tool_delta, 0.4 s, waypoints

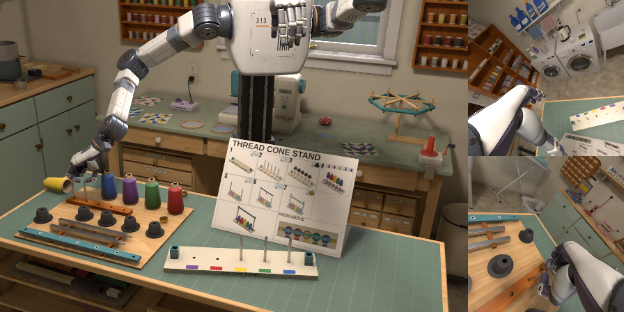R -500 746 1444, -6 100 -1, -98 -6 -17, 5, tips 17 32 107, 18 62 108, 6 43 74, -10 40 66, -21 39 60. L 121 206 1220, 0 100 0, -17 0 99, 96, tips 15 12 123, 21 -106 124, 4 -106 125, -13 -107 122, -28 -104 102. Base. Camera 840, 1 40 92, 100 -2 0

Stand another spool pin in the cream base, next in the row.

R500499513500500500495t500504500i501492500m500501499r500500500l500500500 L500500500 B500500500
